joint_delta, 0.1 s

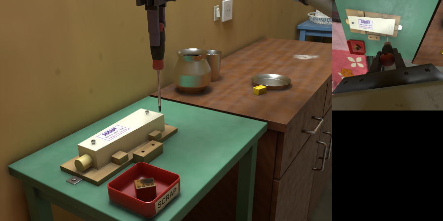R joints 32 109 -72 94 -68 106 -131, 701 155 1026, -1 0 -100, 33 -94 -1, 31. Torso joints 535. Base. Camera 243 770 1179, 54 -75 -39, -82 -57 -3

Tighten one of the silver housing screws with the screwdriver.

R474490485424461510332491
